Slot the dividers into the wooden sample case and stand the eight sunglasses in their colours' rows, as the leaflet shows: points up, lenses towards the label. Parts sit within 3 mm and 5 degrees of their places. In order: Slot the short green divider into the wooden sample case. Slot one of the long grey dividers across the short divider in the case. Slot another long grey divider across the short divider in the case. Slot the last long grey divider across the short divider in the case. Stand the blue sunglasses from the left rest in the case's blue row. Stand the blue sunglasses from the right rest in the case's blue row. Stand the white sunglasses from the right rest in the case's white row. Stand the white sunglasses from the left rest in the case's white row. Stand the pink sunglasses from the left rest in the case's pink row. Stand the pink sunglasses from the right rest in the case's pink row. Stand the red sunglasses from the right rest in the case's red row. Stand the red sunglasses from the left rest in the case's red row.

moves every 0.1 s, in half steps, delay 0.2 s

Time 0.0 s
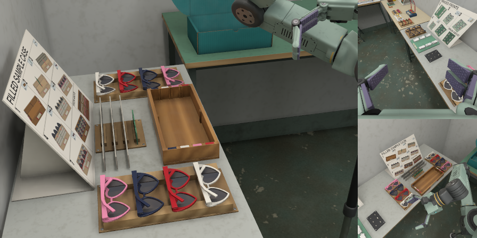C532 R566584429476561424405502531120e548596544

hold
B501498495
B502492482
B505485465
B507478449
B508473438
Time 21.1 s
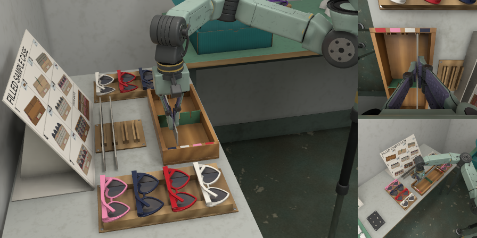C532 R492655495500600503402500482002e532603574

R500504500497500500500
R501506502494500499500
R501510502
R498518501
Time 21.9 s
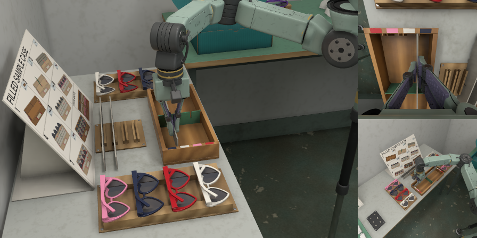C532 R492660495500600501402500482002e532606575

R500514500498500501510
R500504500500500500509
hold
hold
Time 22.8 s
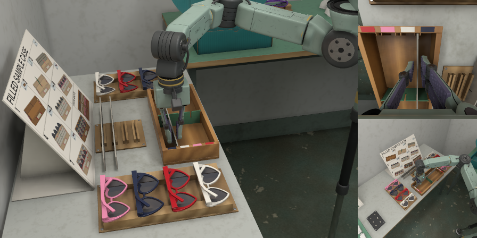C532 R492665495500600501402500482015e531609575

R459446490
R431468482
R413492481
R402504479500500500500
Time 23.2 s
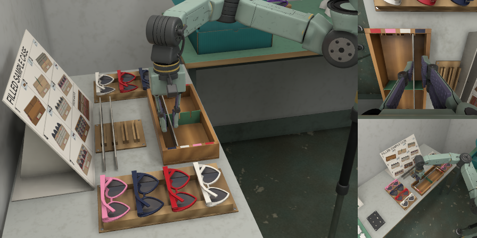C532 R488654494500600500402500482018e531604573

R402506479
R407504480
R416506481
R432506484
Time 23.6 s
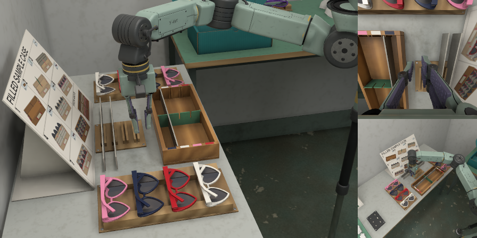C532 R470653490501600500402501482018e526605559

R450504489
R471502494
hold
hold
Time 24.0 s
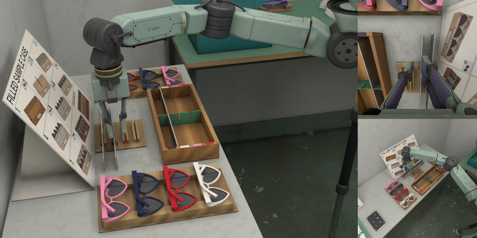C532 R455654487501600500402501482018e523606545

hold
R498516501
R497534500
R498544501
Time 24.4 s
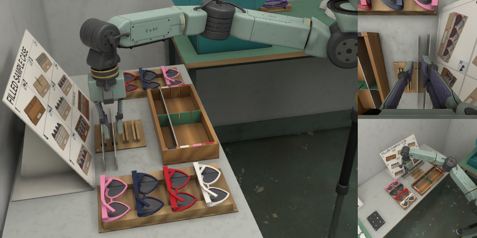C532 R454654486500600500402500482018e522606544

R500540500
R500534500
R500530500
R500520500
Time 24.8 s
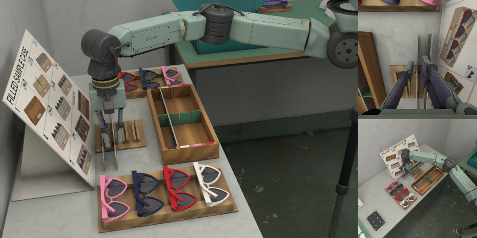C532 R454662486500600500402500482018e522609545

hold
R500500500
R500500500500500500482
hold
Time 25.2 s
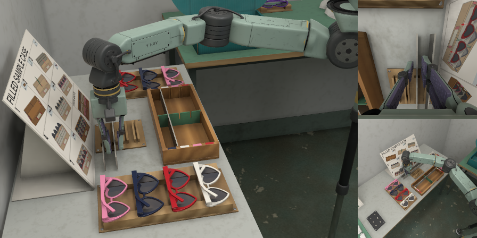C532 R454666486500600500402500482018e522611545

R500500500
hold
hold
hold
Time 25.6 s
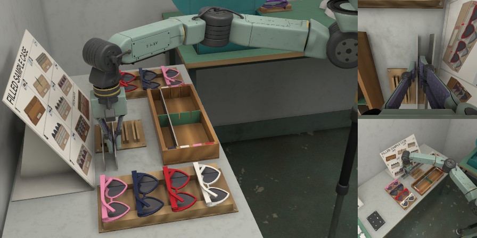C532 R454666486500600500402500482003e522611545

hold
hold
hold
hold
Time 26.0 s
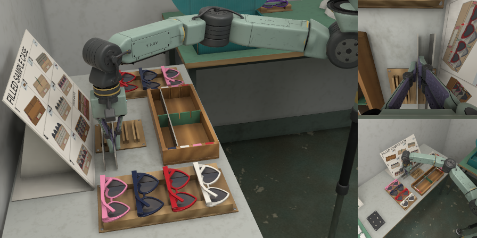C532 R454666486500600500402500482002e522611545

R500478500
R500454500
R501430502
R510426503
R540442508
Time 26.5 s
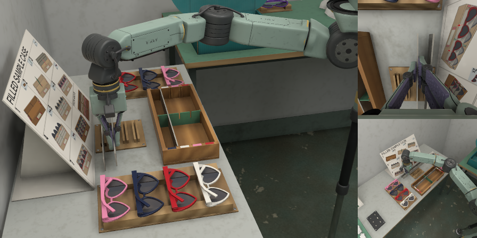C532 R454662486500600500402500482002e522609545

R573468517503500500500
R597488522
R605496524502500499500
R608500524503500498500
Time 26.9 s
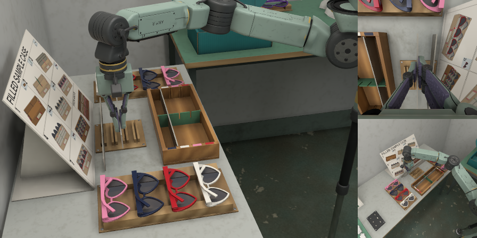C532 R461650488499600500402499482002e524603551

R605502524e526500568
R604506522
R594510522
R576512517
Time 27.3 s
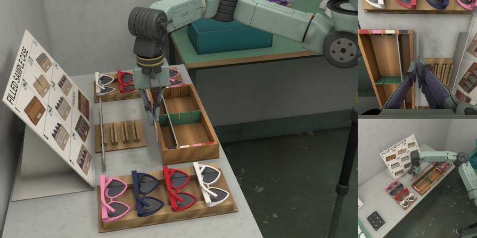C532 R482650493498600502402498482002e530601568

R558512513503500498500
R533508506
hold
hold
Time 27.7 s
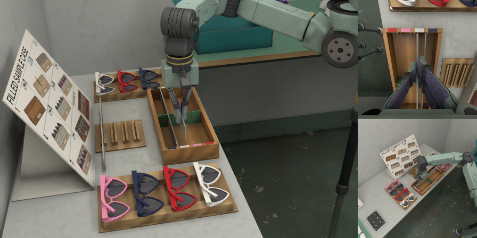C532 R498652496498600503402499482002e534601577

hold
hold
R500508500
R500514500499500498500
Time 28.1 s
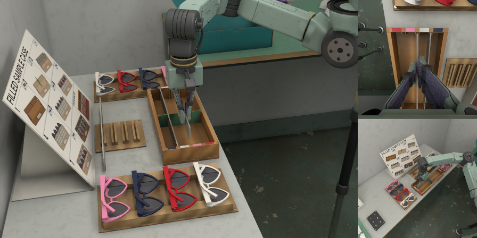C532 R500652497499600504402500482002e534601578

R500520500
R500518500
R500512497
R501504494
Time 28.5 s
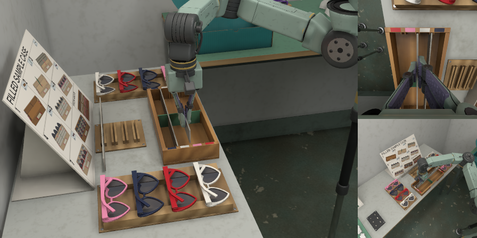C532 R500655496500600503402500482002e534603578

R501502494498500501500
R502504499496500501500
R501506502494500499500
R500510503494500499500
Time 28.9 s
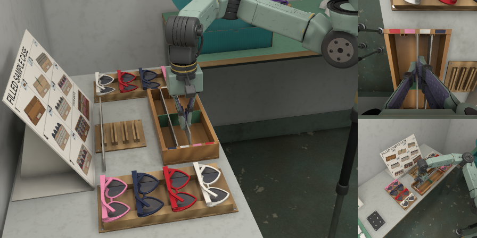C532 R500656496499600503402500482002e534603578

R498518501
R498526501
R500532500
R501534502
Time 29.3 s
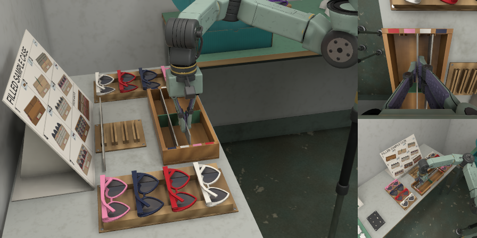C532 R500659496500600499402500482002e534606580

R501526502
R500514500500500500510
R499504498500500500509
hold
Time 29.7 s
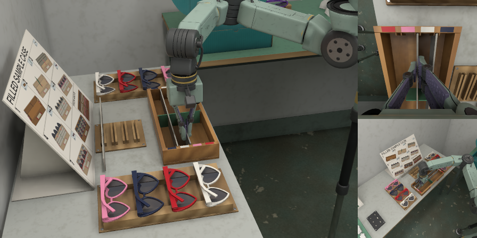C532 R500665496500600499402500482002e534608580

hold
hold
hold
hold
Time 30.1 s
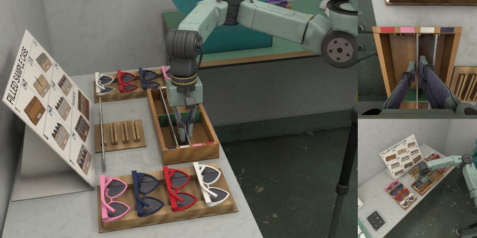C532 R500665496500600500402500482011e534609580

hold
R501474502
R496448501500500500503
R475436496
R450450489
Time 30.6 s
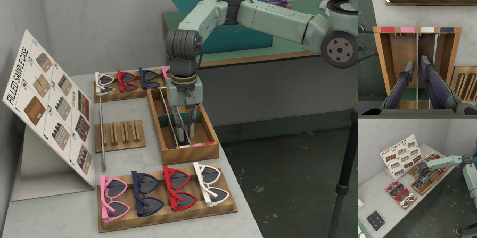C532 R500664496500600499402500482015e534608580

R421470482
R405492479
R395502479
R393504477
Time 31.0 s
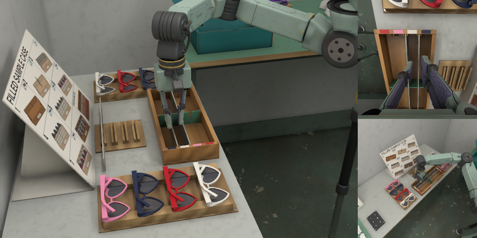C532 R491653494500600499402500482018e532603574

R393506477501500502500
R395506476
R399506478
R407504483
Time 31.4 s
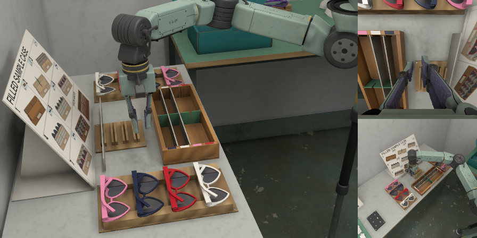C532 R469653490501600499402501482018e526604559

R424504485
R445504488
R468502493
hold
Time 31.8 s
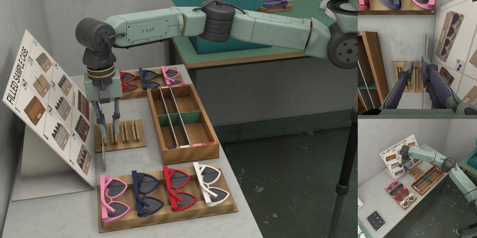C532 R451654486502600499402501482018e522606539

R496500501
R498500501501500502500
hold
R500504500
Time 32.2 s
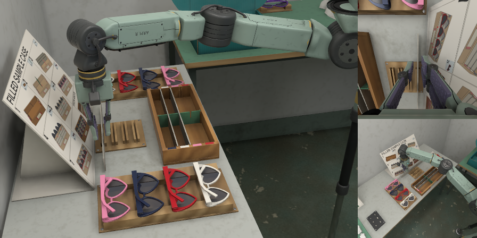C532 R447654485500600500402500482018e522606533

R499518498
R499534498
R499540498
R500540500
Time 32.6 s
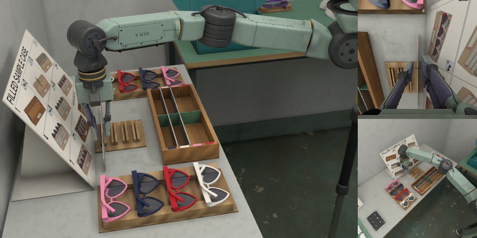C532 R446655485500600500402500482018e522607533

R500536500
R500530500
R500518500
hold
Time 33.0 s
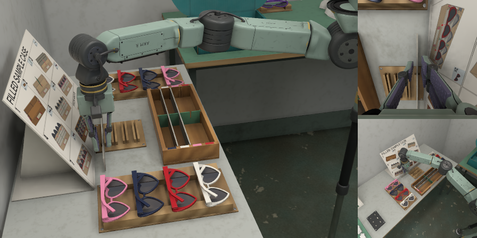C532 R446663485500600500402500482018e521611535

hold
R502500499500500500482
hold
hold
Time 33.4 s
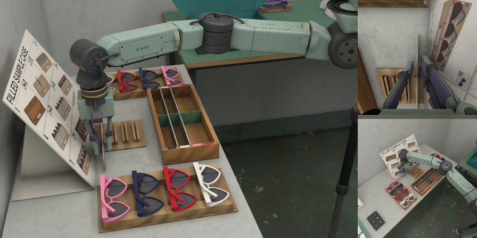C532 R446666485500600500402500482018e521612535

hold
hold
hold
hold
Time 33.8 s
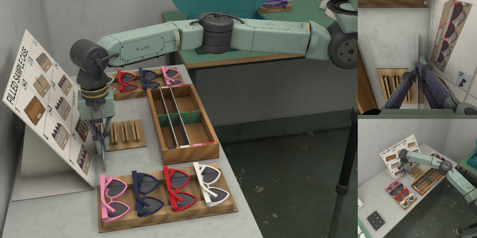C532 R446666485500600500402500482003e521612535

hold
hold
hold
R500476500
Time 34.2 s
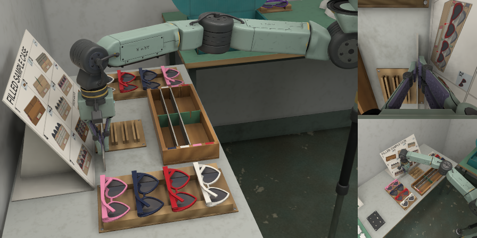C532 R446666485500600500402500482002e521612535

R500452500
R503426500
R511422502
R541444510
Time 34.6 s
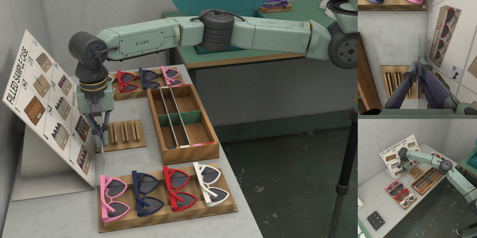C532 R446660485500600500402500482002e521610535

R575472516503500500500
R599492523
R608498524
R612500524502500496500
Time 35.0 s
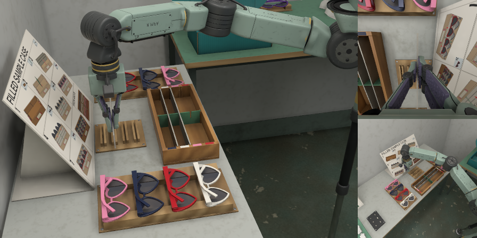C532 R457650487498600501402499482002e523603544

R612500524e525500580
R614500522
R613502525502500499500
R611506525
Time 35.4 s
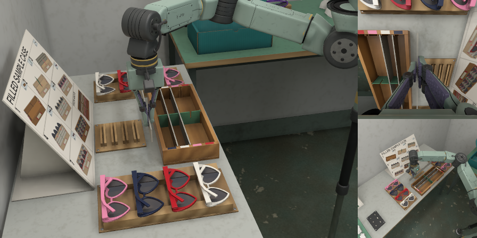C532 R479649492499600502402499482002e528601563

R604510522
R586512518502502496500
R566510514
R539506507
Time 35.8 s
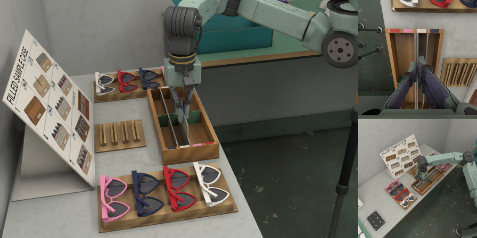C532 R501651496498600503402499482002e534600577

R517504503
hold
hold
R498508501499498498500
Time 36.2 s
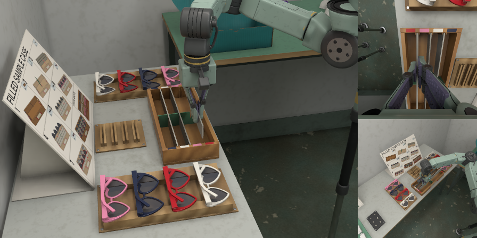C532 R508652498499600504401500483002e536600581

R498514501
R498520501
R500518500498500501500
R500512497
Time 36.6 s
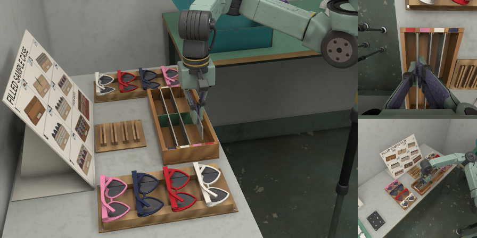C532 R507654498500600503402501482002e536601581

R501504494
R501502494
R500504500497500500500
R498506501494500499500
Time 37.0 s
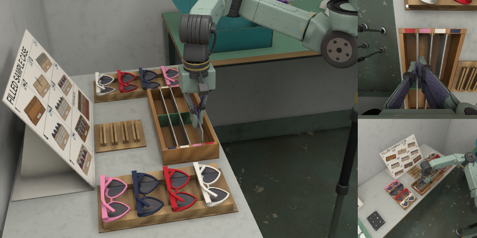C532 R508656497500600503402500482002e536603581

R500510503
R500518500497500500500
R501526502
R498532501
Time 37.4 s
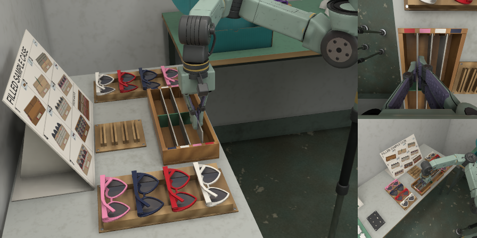C532 R508657498500600500402500482002e536604583

R498534501
R500526500
R500514500500500500510
R500504500500500500509
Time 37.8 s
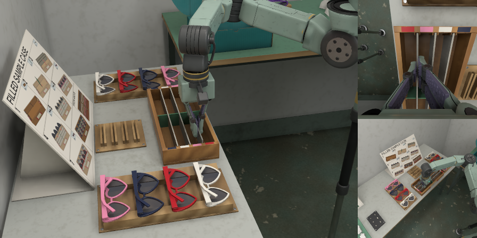C532 R507664498500600500402500482002e536607583

hold
hold
hold
hold
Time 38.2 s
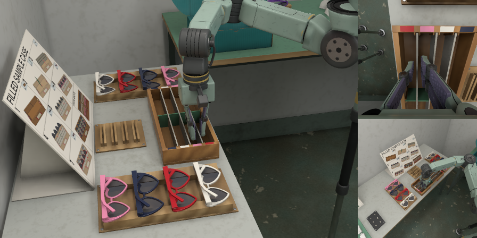C532 R507665498500600500402500482015e536608584

R500472500
R499444498500500500535
R497426492500500503500
R491426480499500506500
R476450449498500514500
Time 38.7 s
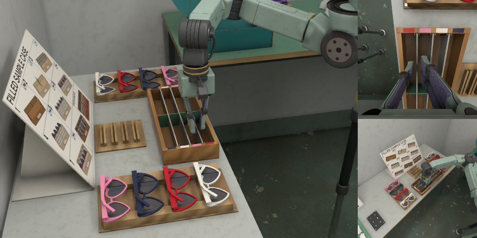C532 R507658498500600500402500482016e536605583

R461480420497500520500
R452500401497500524500
R450504398496500525500
R452506397494500526500
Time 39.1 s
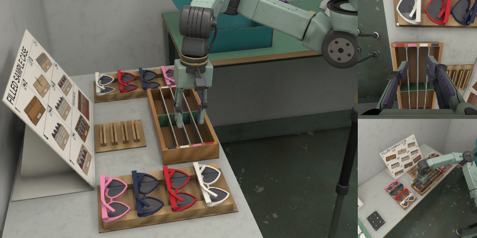C532 R502649486490599498402490482048e534599575

R451508400494500526500e472502419
R451512400496500525500
R452520401496500522500
R456524406495500521500
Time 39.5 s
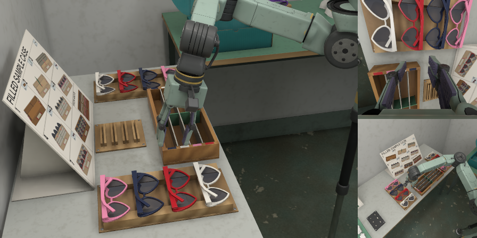C532 R492650465473596495405473483050e527597559

R459528414495500518500
R466528431498500514500
R476524449497500510500
R488514472497500507500
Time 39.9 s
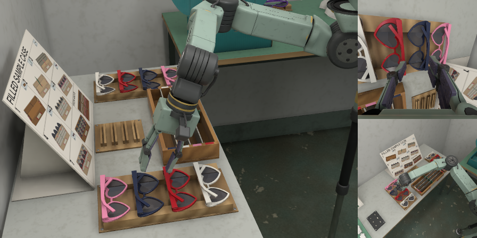C532 R483655447462592494409461484050e524599542

hold
hold
hold
R492516499
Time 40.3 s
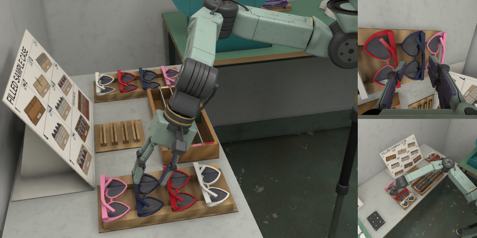C532 R481657442458591493411458484050e523601535

R483530497499498498500
R480538497
R484532499
R487530499
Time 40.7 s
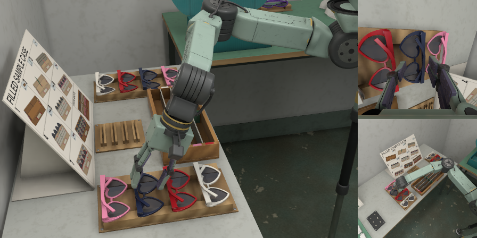C532 R478661442459591492411458484050e523603535

R486526498
R492518499
hold
hold
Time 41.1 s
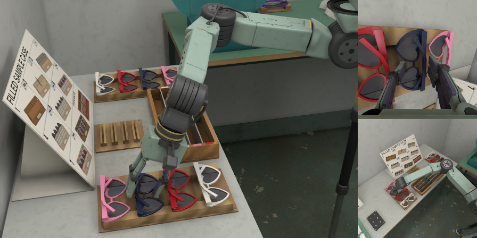C532 R476667441459591492411458484050e522606534

R500500500500500500480
R500500500
hold
hold
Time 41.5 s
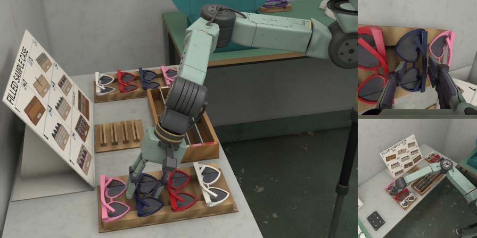C532 R476667441459591492411458484046e522607534

hold
hold
hold
hold
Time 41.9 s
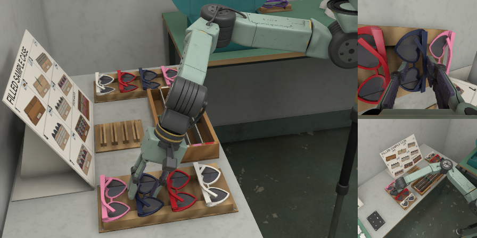C532 R476667441459591492411458484040e522607534

hold
hold
R500470500500504500500
R500440500500510500500
R498414504500516500500
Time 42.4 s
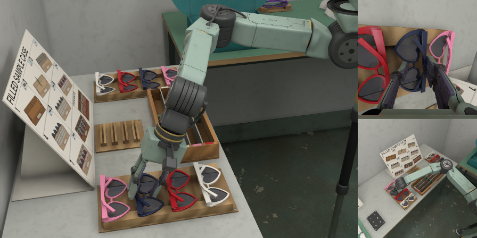C532 R476667441459591492411458484039e522607534

R496416512500520500500
R491438526500528500500
R486466539500536500500
R481490550500540500500
